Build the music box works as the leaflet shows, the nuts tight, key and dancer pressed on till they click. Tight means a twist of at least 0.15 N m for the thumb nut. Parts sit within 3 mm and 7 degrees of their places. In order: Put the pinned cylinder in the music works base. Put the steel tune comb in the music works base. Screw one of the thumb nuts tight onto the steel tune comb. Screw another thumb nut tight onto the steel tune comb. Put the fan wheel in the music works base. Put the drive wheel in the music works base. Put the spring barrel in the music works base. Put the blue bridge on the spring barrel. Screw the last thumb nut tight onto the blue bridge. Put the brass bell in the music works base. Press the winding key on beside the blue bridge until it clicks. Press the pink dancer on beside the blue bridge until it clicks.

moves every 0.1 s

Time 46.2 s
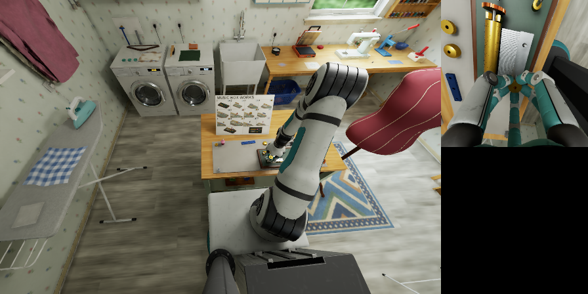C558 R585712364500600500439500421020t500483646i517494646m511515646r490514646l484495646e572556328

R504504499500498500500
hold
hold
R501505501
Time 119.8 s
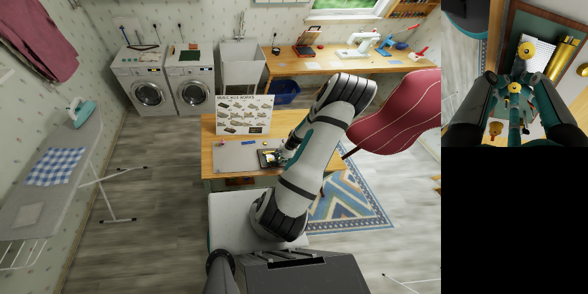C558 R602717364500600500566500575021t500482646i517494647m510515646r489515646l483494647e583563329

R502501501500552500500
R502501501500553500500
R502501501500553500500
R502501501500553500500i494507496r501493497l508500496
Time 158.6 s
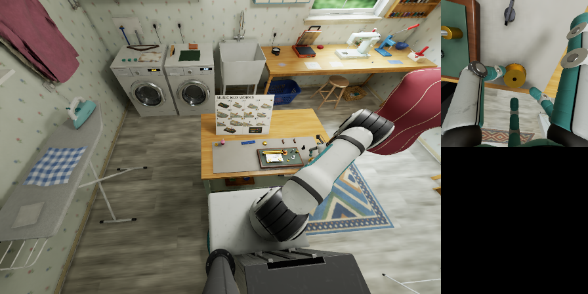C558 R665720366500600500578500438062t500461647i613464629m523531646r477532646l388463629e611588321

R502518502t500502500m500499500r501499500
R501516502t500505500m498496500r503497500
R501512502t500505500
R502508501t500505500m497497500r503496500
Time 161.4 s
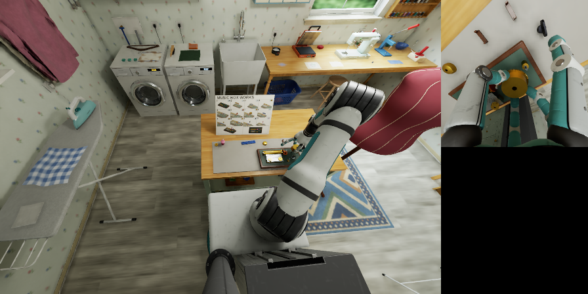C558 R628706380500600500508500400042t500472646i589471645m517524646r482525647l410471645e591568327

R496504503
R499503502500501500500
hold
R501502502
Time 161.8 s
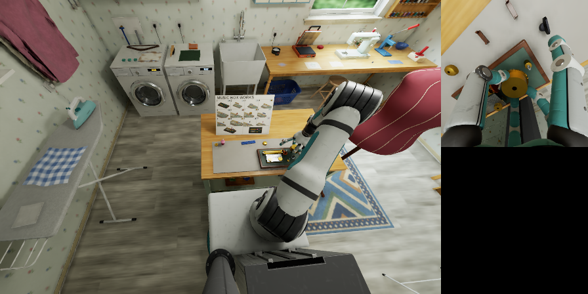C558 R627707380500600500506500400042t500472646i589471645m517524646r482525647l410471645e590569328

hold
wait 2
R501503501r503491497
R501505502
R501505502
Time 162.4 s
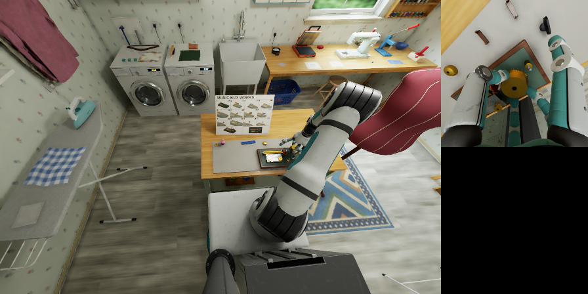C558 R627708380500600500506500400042t500472647i589471645m517523646r482524647l410471645e591569328

R502505502
R502505501
R501505501
R501504501
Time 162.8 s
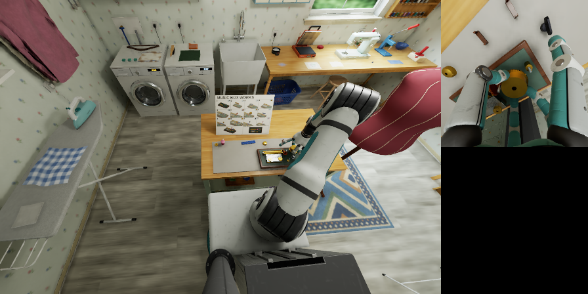C558 R627710380500600500506500400042t500472647i589471645m517523646r482524647l410471645e591570329

R501503502
hold
R501502501
hold
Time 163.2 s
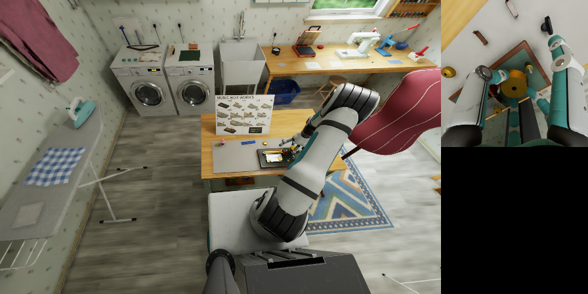C558 R627710380500600500506500400042t500472647i589471645m516523646r482524647l410471645e591571329

hold
R501507501m498495498r505492496
R501513501
R502516502
R502516502
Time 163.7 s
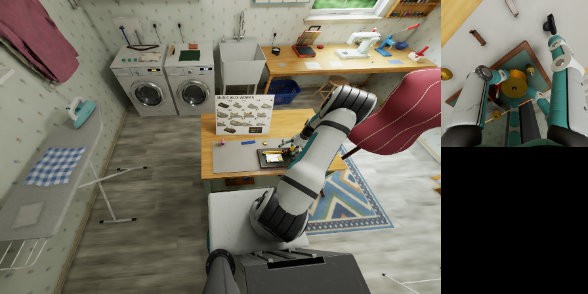C558 R627714380500600500506500400042t500472647i589471645m517523646r482524646l410471645e592574330

R501515501
R501513501
R501510502
R501507502t500507498m498496499r503494498
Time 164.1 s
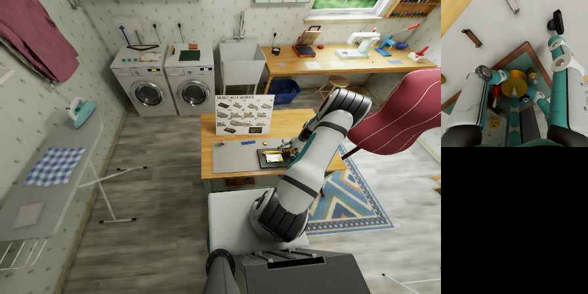C558 R627720380500600500506500400042t500472647i589471645m517523646r482524646l410471645e593577332

R501504501t500502499m499499499r501498499
Rt500499500m500500499r499500500
Rm501500500
Rt500499500m501501500r499500500
Rt500499500r499501500
Rt500497500m502503500r498503500
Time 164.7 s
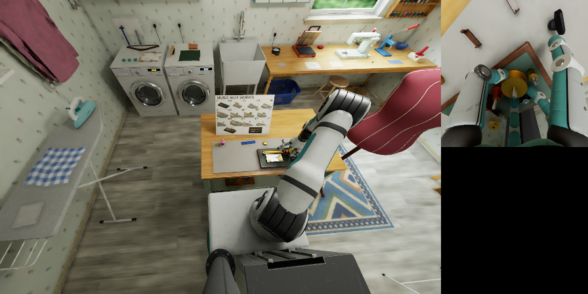C558 R627720380500600500506500400047t500469647i589471645m518525646r481526647l410471645e593578332

Rt500497500m501502500
Rt500497500i504499498r499501500l496499498
Ri513496492l487496493
Ri518494489l484495490
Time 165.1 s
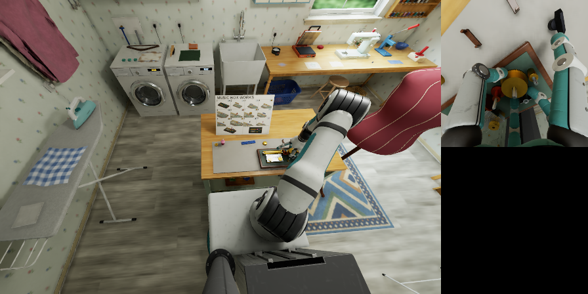C558 R627720380500600500506500400051t500466647i596469642m519526646r480528647l403469641e593578332

Ri517494488m501501501l485495490
Ri512496491l489496491
Rl492497493
Rl495498495
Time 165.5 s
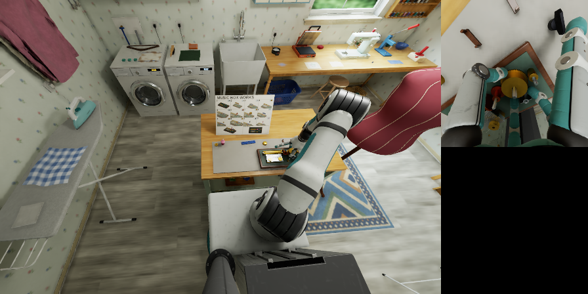C558 R627720380500600500506500400052t500466647i610464632m520527647r480528647l390464631e593578332

R501501502i503499497l497499497
R501493502l498499498
R501485501
R502484501i503499497
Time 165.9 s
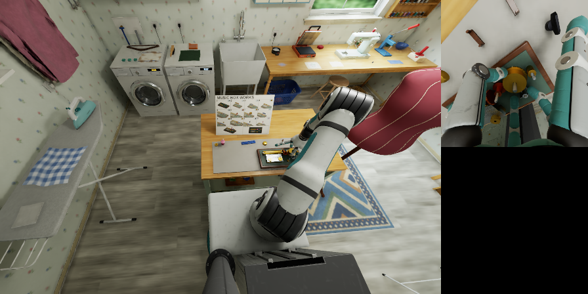C558 R627716380500600500506500400052t500466647i610464632m520527647r480528647l388463629e593575331

R502488501
R501494502
hold
hold
hold
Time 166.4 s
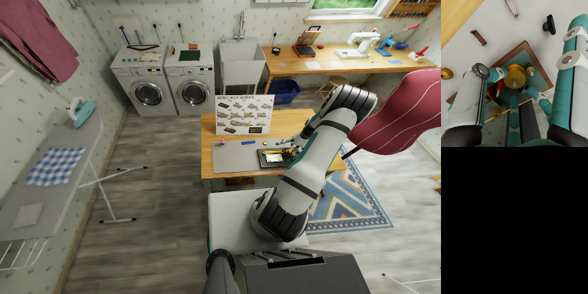C558 R627713380500600500506500400052t500466647i612464630m520527647r480528647l388463629e592573330

Rt500497501m502502501r499502501
Rt500484504m509513504r491513504
Rt500464504m521529504r479529504
Rt500454500m528539499r473537500
Rt500460496m525534496r475534496
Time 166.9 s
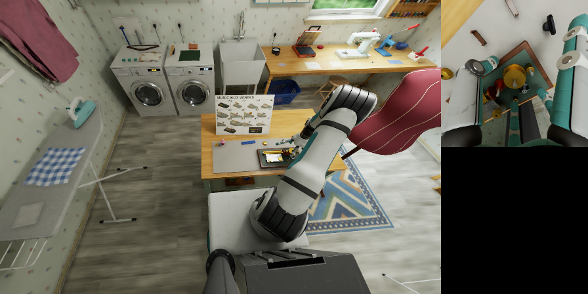C558 R627713380500600500506500400113t500434652i612464630m538552652r463552652l388463629e592573330

Rt500476495
hold
hold
hold
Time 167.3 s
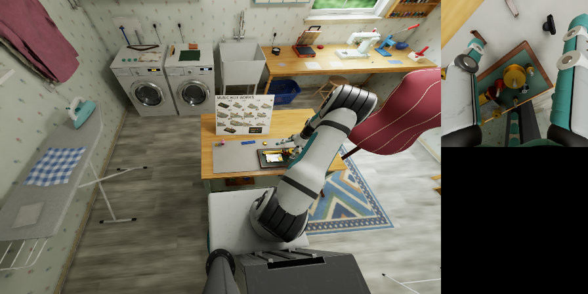C558 R627713380500600500506500400158t500410647i612464630m553572647r447572647l388463629e592573330

R497499503t500502500i501500499r500500499
R492496505t500511500m498497500r502497500
R485496507t500513500m496494500r504494500
R480497509t500511500m494492500r506492500
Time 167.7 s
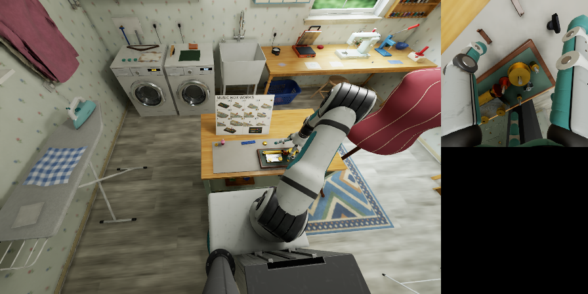C558 R623711382500600500506500400153t500419647i611464631m551569647r449570647l388463629e589571330

R477498510500499500500t500507500i502499498m494492500r506491500
R477499509t500505500m494492499r507491500
R477500510t500504500m494492500r507491500
R477501510500499501500t500504500m494492500r507491500
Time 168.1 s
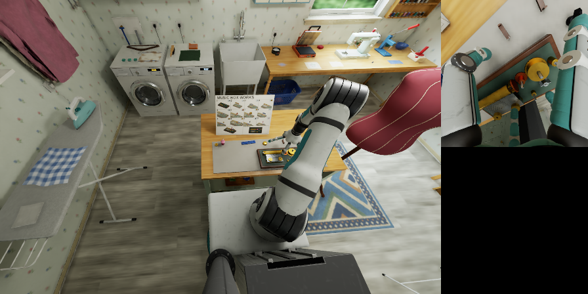C558 R613710386501600500507500400130t500427647i612464630m543559647r457559647l388463629e584568332

R477501509t500505500m494492500r507491500
R477501509500499500500t500506500m494492500r507491500
R476502510500499500500t500507500m494492500r507491500
R476502510t500508500m493491500r507491500
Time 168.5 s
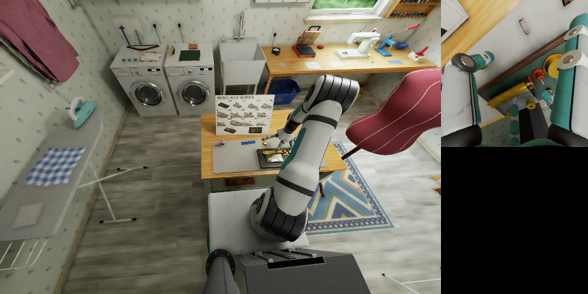C558 R602710389500600500508500400109t500434647i612464630m536550647r465548647l388463629e578567334

R477502510500499501500t500508500m493491500r507490500
R477503510t500508500m493491500r507490500
R477503509500499500500t500508500m493491500r507490496
R477503509500498500500t500508499m493491495r507490491
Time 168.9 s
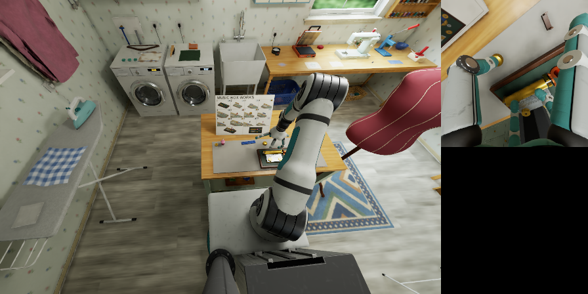C558 R592710393500600500510500400084t500444647i612464630m529540647r473537646l388463629e573567337

R477504510t500509500m493490491r507491489
R477505510t500510499m493491488r506491489
R477505510500499500500t500511495m494491489r506492493
R477505510t500512491m494492493r505492496
